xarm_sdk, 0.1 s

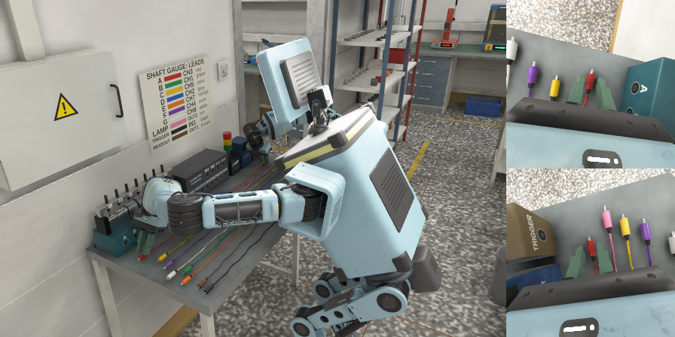R 559 -375 30, -2 -50 -87, -100 2 1, 23. L 570 438 30, 0 50 -87, 100 -1 -1, 23. Base. Camera -297 1140 829, 47 -77 -44, -86 -51 -3
right.set_servo_cartesian([559.3, -375.1, 30.3, 179.2, -30.1, -90.9])
right.set_gripper_position(175)
left.set_servo_cartesian([570.3, 438.4, 30.2, -179.6, -30.1, 89.2])
left.set_gripper_position(175)
base.move(0.0, 0.0, 0.0)

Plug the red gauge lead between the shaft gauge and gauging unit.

right.set_servo_cartesian([559.2, -375.1, 19.2, 179.3, -30.1, -90.9])
left.set_servo_cartesian([570.4, 438.5, 18.8, -179.7, -30.0, 89.3])
base.move(0.1, 0.0, 0.0)
